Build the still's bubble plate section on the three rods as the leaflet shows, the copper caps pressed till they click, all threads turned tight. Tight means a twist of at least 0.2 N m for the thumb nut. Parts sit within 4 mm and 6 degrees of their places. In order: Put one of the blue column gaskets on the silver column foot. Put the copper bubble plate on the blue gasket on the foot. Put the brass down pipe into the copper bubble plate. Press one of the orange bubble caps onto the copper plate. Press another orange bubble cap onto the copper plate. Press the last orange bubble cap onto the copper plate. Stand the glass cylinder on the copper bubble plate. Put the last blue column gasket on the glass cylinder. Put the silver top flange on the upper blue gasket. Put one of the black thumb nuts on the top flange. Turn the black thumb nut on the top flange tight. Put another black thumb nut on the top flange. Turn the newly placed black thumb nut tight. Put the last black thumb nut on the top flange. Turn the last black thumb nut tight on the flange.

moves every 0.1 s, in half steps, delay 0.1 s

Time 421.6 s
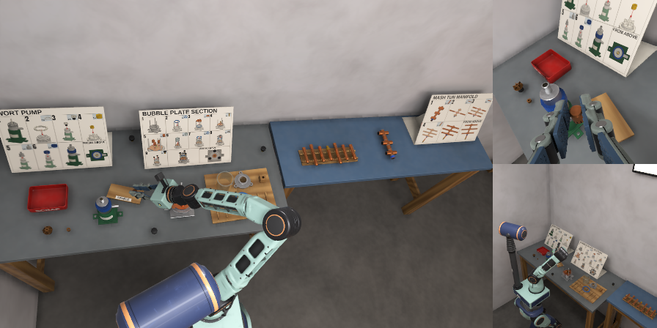C560 R450833396423558528535500594017e567747339

R604502537500506500500
R601510537500504500500e543514465
R597522535500504500500e546524479
R588544532500504500500e547534494
R573560525500504500500e545544510
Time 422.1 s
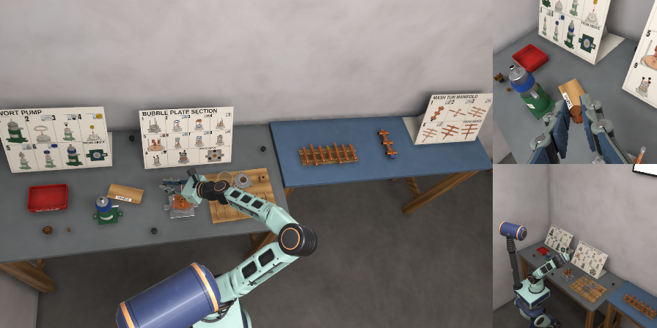C560 R478836406424557532539500592017e579749328

R550564518e539546518
R531562512501502499500e529542522
R515560505e525542526
R507560502
R503560500
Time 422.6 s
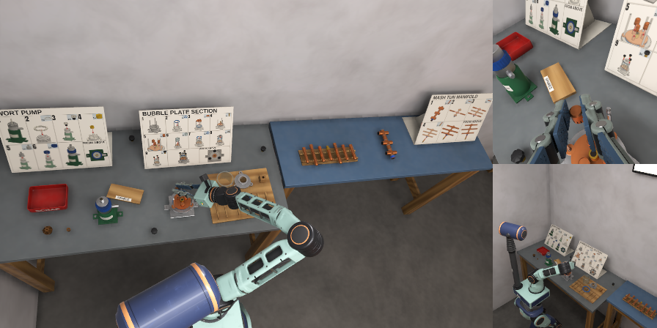C560 R488854409425557533540500591017e590762333

R500558500
R500554500
R499546499
R500526500
hold
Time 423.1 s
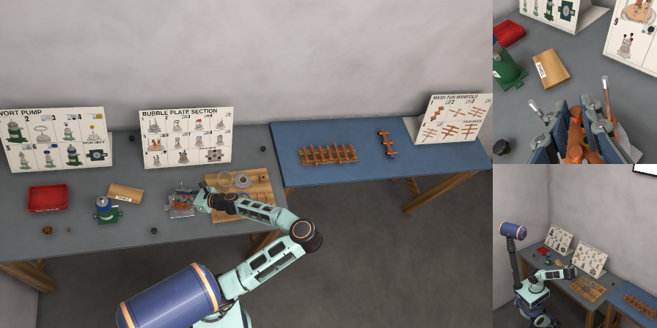C560 R488868409425557533540500591017e596776340

hold
hold
hold
R504508499
R507514499
R506516500
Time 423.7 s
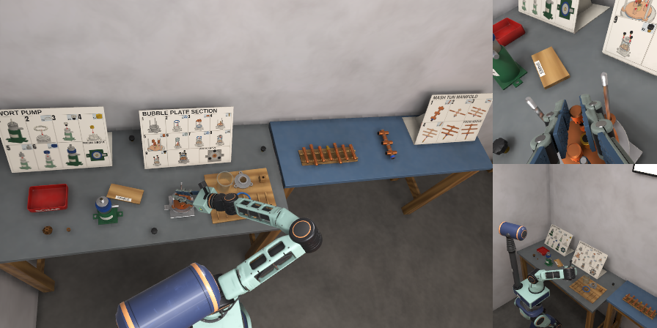C560 R488869409425558533540500591017e596777341

R503518500
R500518500
R500516500
R499516501497500500500
R500510500
